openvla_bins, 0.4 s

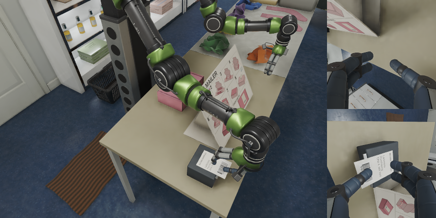R 202 192 760, -44 35 83, -72 -69 -9, 32, tips 0 -25 146, 12 24 147, -12 24 147. L 552 -195 1148, -32 91 25, 49 -6 87, 30, tips 0 24 146, 12 -23 147, -12 -23 147. Base. Camera 1597, -5 -68 -73

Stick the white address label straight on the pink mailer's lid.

144 133 143 128 126 127 65 128 128 128 128 128 128 128 128 128 128 128 128 128 128 128 59 128 128 128 128 128 128 128 128 128 128 128 128
